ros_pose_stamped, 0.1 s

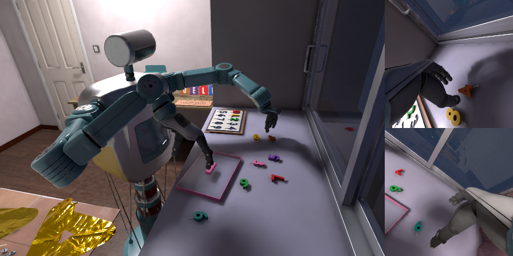R 471 -227 245, 0 0 -100, 100 0 0, 96, tips 15 -12 123, 21 106 124, 4 106 125. L 550 388 61, 0 0 -100, -16 -99 0, 43, tips 15 -18 124, 21 -75 125, 4 -76 125. Base. Camera 774 -679 622, -48 75 -46, 86 51 -7
right_pose: {position: {x: 0.4714, y: -0.2270, z: 0.2455}, orientation: {x: 0.707, y: 0.707, z: 0.000, w: 0.000}}
right_gripper: {position: 0.0960}
right_thumb: {thumb_x: 0.0150, thumb_y: -0.0120, thumb_z: 0.1231}
right_index: {index_x: 0.0212, index_y: 0.1056, index_z: 0.1243}
right_middle: {middle_x: 0.0040, middle_y: 0.1063, middle_z: 0.1253}
left_pose: {position: {x: 0.5505, y: 0.3879, z: 0.0615}, orientation: {x: 0.997, y: -0.078, z: -0.002, w: 0.002}}
left_gripper: {position: 0.0430}
left_thumb: {thumb_x: 0.0151, thumb_y: -0.0176, thumb_z: 0.1238}
left_index: {index_x: 0.0210, index_y: -0.0754, index_z: 0.1250}
left_middle: {middle_x: 0.0037, middle_y: -0.0759, middle_z: 0.1252}
base: {forward: 0.0000, left: 0.0000, turn_left: 0.000}

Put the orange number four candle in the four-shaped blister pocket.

right_pose: {position: {x: 0.4711, y: -0.2269, z: 0.2457}, orientation: {x: 0.707, y: 0.707, z: 0.000, w: 0.000}}
left_pose: {position: {x: 0.5672, y: 0.3774, z: 0.0467}, orientation: {x: 0.996, y: -0.091, z: -0.001, w: -0.002}}
left_gripper: {position: 0.0428}
left_thumb: {thumb_x: 0.0152, thumb_y: -0.0174, thumb_z: 0.1239}
left_index: {index_x: 0.0209, index_y: -0.0748, index_z: 0.1250}
left_middle: {middle_x: 0.0037, middle_y: -0.0759, middle_z: 0.1251}
